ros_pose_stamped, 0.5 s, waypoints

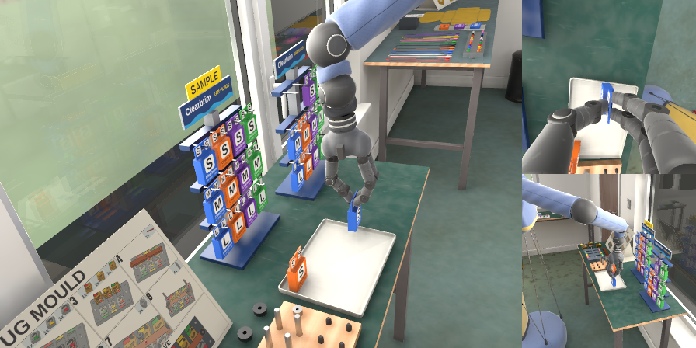R 700 -267 120, -13 -2 -99, -97 -22 13, 0, tips 0 -10 176, 15 10 178, -15 10 178. Base. Camera 325 494 692, 57 -65 -50, -80 -59 -13
pose: {position: {x: 0.7000, y: -0.2670, z: 0.1201}, orientation: {x: 0.779, y: -0.624, z: -0.044, w: 0.046}}
gripper: {position: 0.0000}
thumb: {thumb_x: 0.0000, thumb_y: -0.0103, thumb_z: 0.1764}
index: {index_x: 0.0152, index_y: 0.0104, index_z: 0.1782}
middle: {middle_x: -0.0152, middle_y: 0.0100, middle_z: 0.1776}
base: {forward: 0.0000, left: 0.0000, turn_left: 0.000}

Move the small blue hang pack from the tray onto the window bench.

pose: {position: {x: 0.6884, y: -0.3775, z: 0.1139}, orientation: {x: 0.766, y: -0.640, z: -0.045, w: 0.047}}
gripper: {position: 0.0001}
thumb: {thumb_x: 0.0000, thumb_y: -0.0036, thumb_z: 0.1726}
index: {index_x: 0.0152, index_y: 0.0042, index_z: 0.1753}
middle: {middle_x: -0.0152, middle_y: 0.0044, middle_z: 0.1753}
